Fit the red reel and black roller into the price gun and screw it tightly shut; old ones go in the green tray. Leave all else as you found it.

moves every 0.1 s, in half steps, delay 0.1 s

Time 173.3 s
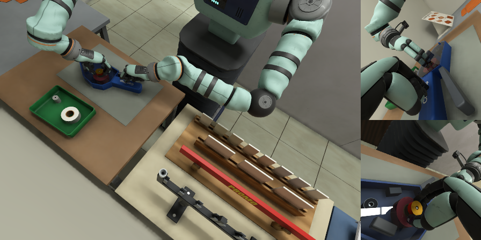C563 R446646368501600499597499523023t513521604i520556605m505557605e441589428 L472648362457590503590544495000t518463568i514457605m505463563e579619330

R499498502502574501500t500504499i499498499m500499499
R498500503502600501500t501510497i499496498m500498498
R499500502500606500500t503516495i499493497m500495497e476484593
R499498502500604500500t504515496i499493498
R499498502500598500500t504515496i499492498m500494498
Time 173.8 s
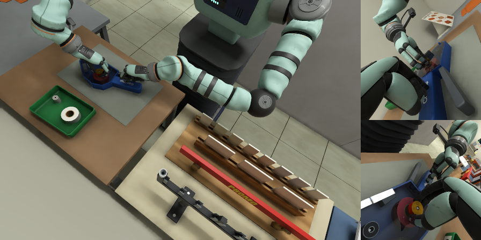C563 R446646368500600500593500463018t511524604i520554605m505554604e437588443 L471648362457590502590544495000t518463568i514457605m505463563e579619330

R500498500498592499500t505514496
R502498501498586499500
R502498501500580500500
R502498501499574497500
R503498502499574497500
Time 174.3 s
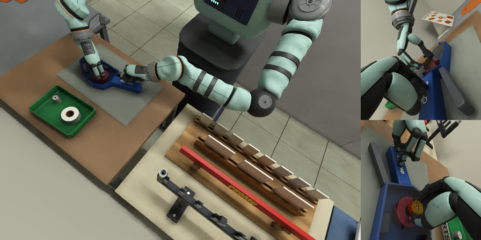C563 R446646368499600501533501406017t512524604i521555605m505554604e435579458 L471648362457590502590544495000t518463568i514457605m505463563e579619330

R503498502500578500500
R504498500500584500500
R504498500498590499500 L501518498i500500499
R503498499497598501500e500514456 Li500500499
R503498499499602502500t504512497i498492498m499495499 Li500500499
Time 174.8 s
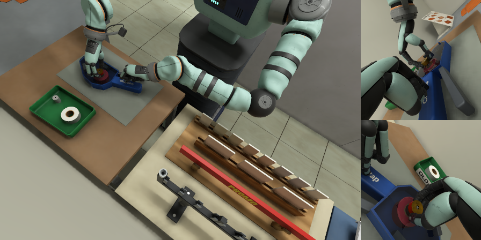C563 R446646369501600501458501409017t512525604i521555605m505554604e436578457 L472648362457590502590543495000t518463568i514457605m505463563e579619330

R504498498499578502500t502505499i499497499m500498499 Li500500499
R504498498499542502500t500499500i500501500m500501500 Li500500499
R501498498500488500500 Li500501499
R501498498500436500500t501499500i500502500m500502500
R500498500500414500500t501498500i500503500m500502500
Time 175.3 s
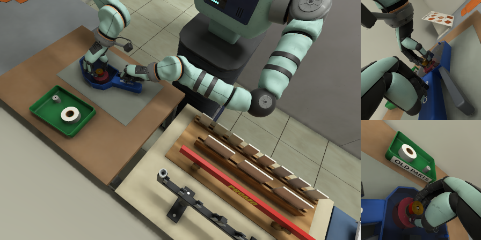C563 R446646368501600500420500439020t511523604i521556605m505555605e436580449 L472648362457590503590543495000t518463568i514457605m505463563e579619330

R499498502500410500500t501496500i500505500m500504500
R500500500500414500500t501495500i500505500m500506500
R501498498498420499500e501476514
R498498499498426499500i499502500m500503500
R497498498500430500500
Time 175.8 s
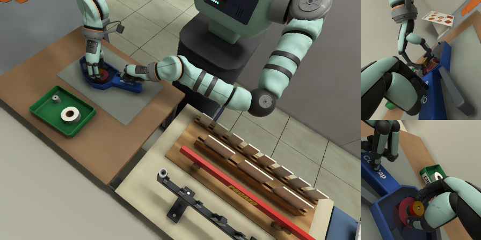C563 R447646369501600500489500401031t512518604i521562605m505562605e436576459 L472648362457590502590543495000t518463568i514457605m505463563e579619330

R497498498500432500500t500499500 Li501501499
R501498498500432500500 Li501501499
R503498499498430499500 Li501501499
R503498499498426499500t500501500i500499500m500499500 Li500501499
R503498499500420500500t501502500 Li500502499
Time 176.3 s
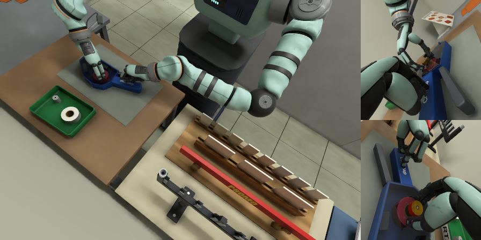C563 R446646368500600500553500415033t512517604i520562605m505563605e436580456 L472648362457590502590543495000t518463568i514457605m505463563e579619330

R503498499500414500500t501506500i500497500m500498500 Li500502499
R501500498500408500500t500502500i500497500m500497500
R501500498499408502500t500503500i500495500m500492500e516512417
R501498498501430503500t500503500i500495500m500496500
R501498498502458501500i500495500m500496500 Li500501499
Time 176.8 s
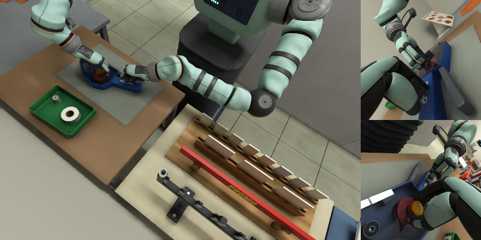C563 R446646368501600499598499482025t513521604i520559605m505559605e438588439 L472648362457590502590543495000t518463568i514457605m505463563e579619330

R502498501502480501500i500495500m500496500 Li500501499
Rt500503500i500498500m500498500 Li500501499
Rt501509498i500496499m500497499 Li500501499
Rt501513496i499495498m500496498 Li500502499
Rt501511497m500497498
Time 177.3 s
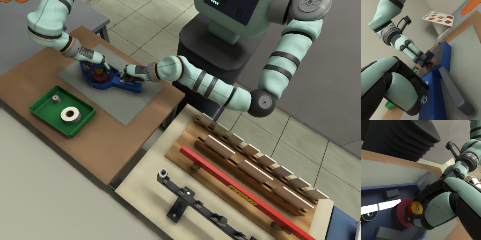C563 R446646368501600500600499502019t513523604i520555606m505554605e439588433 L472648362457590502590543495000t518463568i514457605m505463563e579619330

R500498500500516500500t502516495i499493497m500494497
R500498500500536500500i499492497
R500498500500544500500t502518495i499491498m499492498
R500498500500544500500t504519494i499490497m499492497
R500498500500530500500t505521493i498489497m499490497
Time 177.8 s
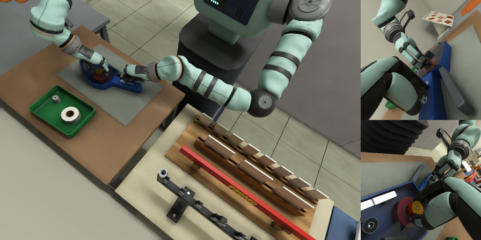C563 R446646368500600500597500476017t510524604i520554605m505554605e438588439 L472648362457590502590543495000t518463568i514457605m505463563e579619330

R500498500500512500500t507523491i498488496m500489495
Rt507525490m500488495
Ri498487496
R502498501500502500500
R502498501500516500500
R500498500500536500500t508524490
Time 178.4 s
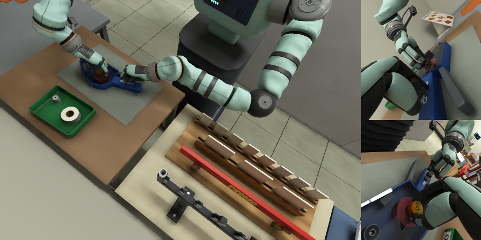C563 R446646368500600500594500466016t510525604i521553605m506553605e437587442 L472648362457590502590543495000t518463568i514457605m505463563e579619330

R502498501500546500500e494486534
R502498501498544499500
R500498500498530499500t510524490
hold
hold
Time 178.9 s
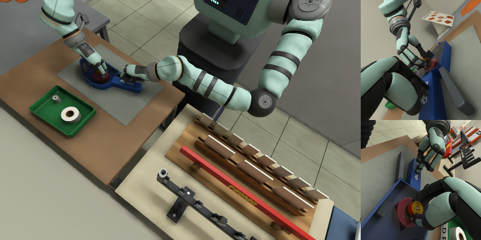C563 R446646368500600499577499437016t509525604i521553605m506554605e436585450 L472648362457590502590543495000t518463568i514457605m505463563e579619330

R500498500500522500500t512524491
R502498501502542501500
R502498501501546498500
R502498501501544498500
R502498501500528500500t513523491i496489496m498489495
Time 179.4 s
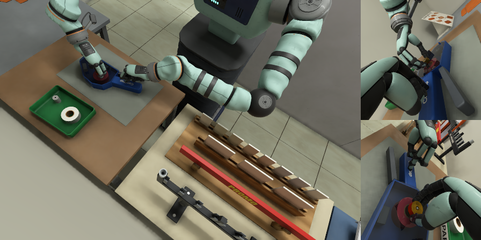C563 R446646368500600500560499420016t509524604i521553605m506554605e436582455 L472648362457590502590543495000t518463568i514457605m505463563e579619330

Rt514522492
Ri497490496m499490496
R501498498500502500500t515523491i498489496m500489496
R501498498500506500500t515525490i498488495m500489495
R500498500500522500500m499488494 Li500501499
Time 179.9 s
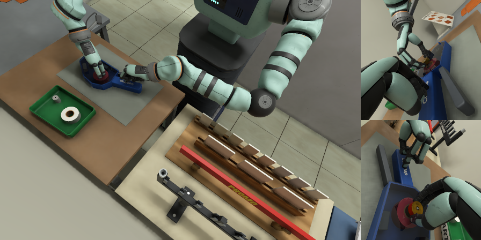C563 R446646368501600499550499413017t509524604i520553605m506554605e436581457 L471648362457590502590543495000t518463568i514457605m505463563e579619330

R500498500502540501500t515525489e500472507 Li500501499
R502498501502548501500t516526489i497487495m499488495 Li500501499
R504498500500546500500i496485495m499491497 Li500501499
R507498500499528497500
Li500500499
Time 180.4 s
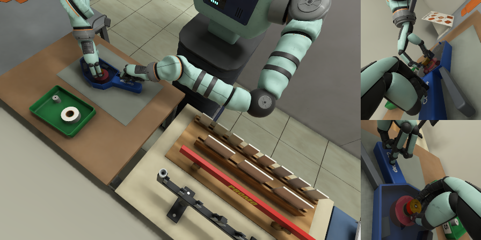C563 R445646368500600500519500402013t510526603i520555605m505549603e436575458 L471648362457590503590543495000t518463568i514458605m505463563e579619330

R512498500500502500500i498484494m500497498 Li500499499
Rt515522490m501499500 L501516498
Rt514521491m501501500 Li500499500
R503496499500500500500t514520492i499485495 L503516499499500497500i500498500
L504516498i500497500
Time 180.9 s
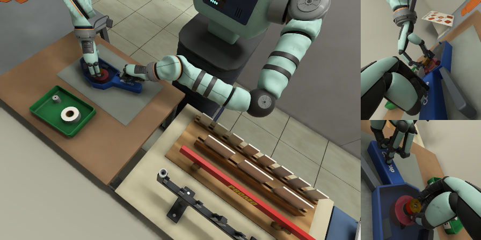C563 R445646368500600499515499401012t510527603i519555605m505547603e436574459 L471648362457590502590543495000t518463568i514459605m505463563e579619330

Li500498500
R507498500i498484494 Li500498500
R503498499500500500500 Li500498500
Li499498500
Li499498500
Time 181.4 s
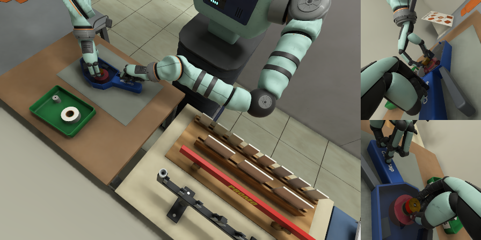C563 R444646368500600499516499401012t512527603i520556605m505548603e436575459 L471648362457590503590543495000t518463568i514458605m505463563e579619330

Li499498500
R503498499 Li500498500
Li500498500
R503498499t512518493m500497499 Li500498500
Li500498500
Li499498500
Rt506510497i498491498m500500499 Li499498500
Rt500501500i500499500m500502501 Li499498500
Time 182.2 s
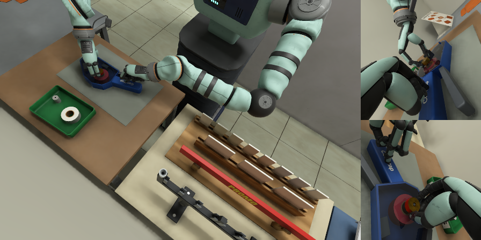C563 R444646368500600499516499401012t512527604i519557606m505545601e436575459 L472648362457590503590543495000t518463568i514457605m505463563e579619330

Rt500499500i500501500m500503501 L499516497i500498500
Rt501499500i500501500m500503501 L499518497i500498500
Rt501498500i500502500m500504501 Li500498500
Rt502498500i500502500m500504501 Li499498500
Rt502497500i500503500m500505501 Li499499500
Ri500501500m500504500
Ri500499500
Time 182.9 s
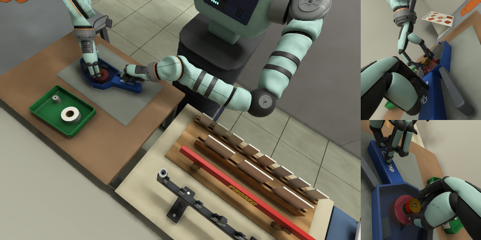C563 R445646368500600499515499401021t513523604i520560606m505551603e436575459 L472648362457590503590543495000t518463568i514457605m505463563e579619330

Rt500498500m500503501
R503498499500486500500m500504502
R507498500503458499500m500505502
R510500499502436501500
R508498498498424499500t500499501
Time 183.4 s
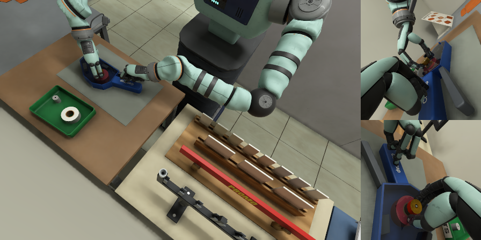C563 R446646369500600500536500407025t513521604i520559606m505557605e436576458 L472648362457590503590543495000t518463568i514457605m505463563e579619330

R504498498498430499500
R501500498500452500500
R501500498500474500500m500501500
R503498499500490500500
hold
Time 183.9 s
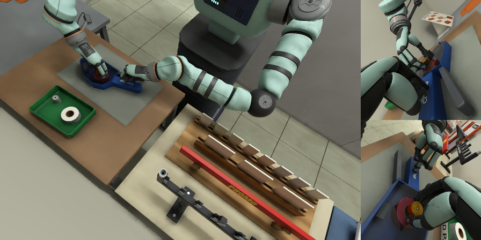C563 R447646368501600499574499433026t513520605i520559606m505559605e436584452 L472648362457590503590543495000t518463568i514457605m505463563e579619330

hold
R498500499500500500500
hold
Rt500506500i500493500m500496501
hold
R499500502t500504499m500495500
Rt500505499i500496499m500498499
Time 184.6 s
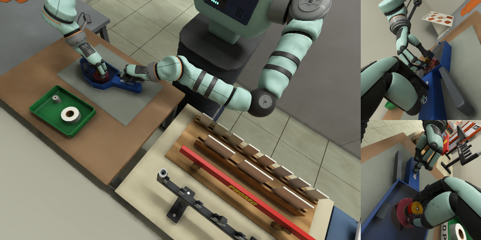C563 R446646368500600499574499433021t513521605i520554606m505556606e436584451 L472648362457590503590543495000t518463568i514457605m505463563e579619330

Rt501515496i499491497m500495497 Li500499499
Rt502524492i498487495m500491496 Li500499499
Rt503528489i498485494m500489495 Li500499499
Rm500490496 Li500499499
Ri497484494 Li500499499
R501498498
Rt504526489
Rt503521493i498487496m499493498
Rt503519494i498488496m499494498
R500498500500508500500
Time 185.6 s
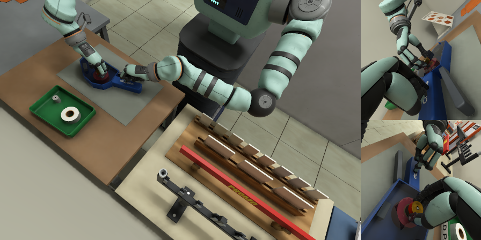C563 R446646368500600499574499433017t512524604i520554606m505553604e436584451 L472648362457590503590543495000t518463568i514457605m505463563e579619330

R500498500500528500500t504522492i498486495m500493497
R500498500500542500500t504519494i499487496m500494498
R500498500500546500500
R501498498500538500500t507522493i497487496m500492497
R501498498501518498500t508523492i496487495m500491496
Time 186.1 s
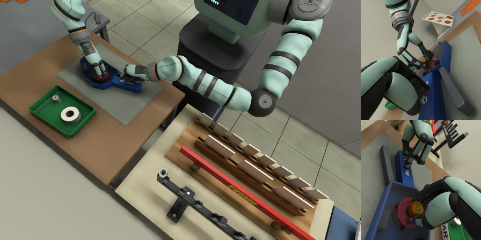C563 R446646369500600499551499414016t509524604i522552605m505554605e435581456 L472648362457590503590543495000t518463568i514457605m505463563e579619330

Rt510525490i496487495m500490495
R498498499500502500500t511524491m500490496 Li500499499
Rt512524491 Li500499499
Li500499499
Rt507514497i499492498m499494498 Li500499499
R501498498t500501500i500499500m500499500 Li500499499
Rt500499500i500501500m500501500 Li500499499
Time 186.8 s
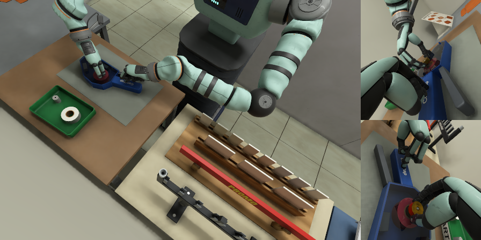C563 R446646369501600499546499411017t508524604i521553606m506554605e435580457 L472648362457590503590543495000t518463568i514457605m505463563e579619330

R500500500500500500500t500499500i499502500m500502500 Li500499499
Rt501499500i499502500m500502500e500494500 Li500499499
Rt501498500i500503500m500503500 Li500499499
Rt503496500i500506500m500505500 Li500499499
Rt505496500i500506499m500503500 Li500499499
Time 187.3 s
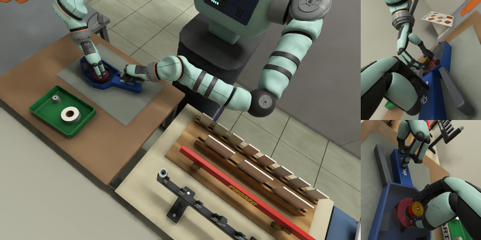C563 R446646369501600499546499411022t507521604i520555606m506557605e435579457 L472648362457590503590543495000t518463568i514457605m505463563e579619330

Rt506497500i500504499 Li500499499
Rt505498500i500501500 Li500499499
R501494498t504495500i500503500m500504500 L499512497i500499499
R500486500t503490499i500507500m500508500 L499498497i500499499
R500472500t500493500 L502472497i500499499
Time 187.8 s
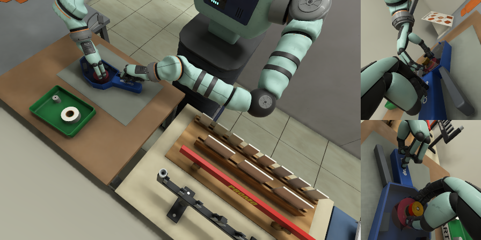C563 R446646368501600499546499411031t514517604i520561605m506560605e435579457 L472648362457590503590543495000t518463568i514457605m505463563e579619330

R500452500t498497500 L508434493i500498500
R496434507 L523412488i500499500
R489420515 L540414479
R478420522 L542430476
R467434525 L533454480i500499501
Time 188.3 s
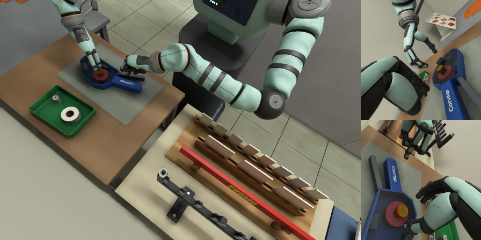C563 R444632370501600499546499411044t513511604i520568605m506568605e436572461 L476632358458591502591542495000t518463568i515461604m505463563e581609323

R468452523 L520476486
R477470516 L508490493
R488482509 L503496499
R498490503
hold
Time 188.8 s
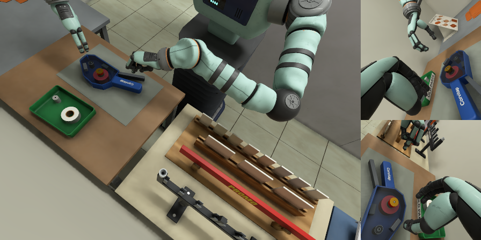C563 R437621375501600499546499411044t513511604i520568605m506568605e437568466 L480626355458591502591542495000t518463568i515460605m505463563e585604320

hold
hold
hold
hold
R504498500
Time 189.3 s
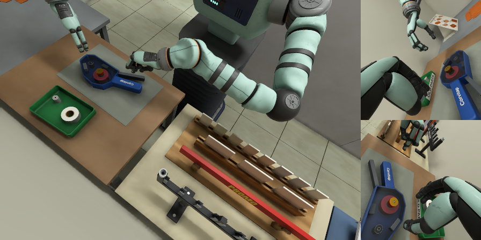C563 R437620375501600499546499411044t513511604i520568605m506568605e437568466 L480626355458591502591542495000t518463568i515460605m505463563e585604320

hold
hold
hold
hold
hold
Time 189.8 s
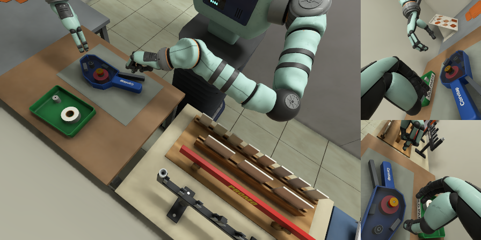C563 R437620375501600499546499411044t513511604i520568605m506568605e437568466 L480626355458591502591542495000t518463568i515460605m505463563e585604320

done
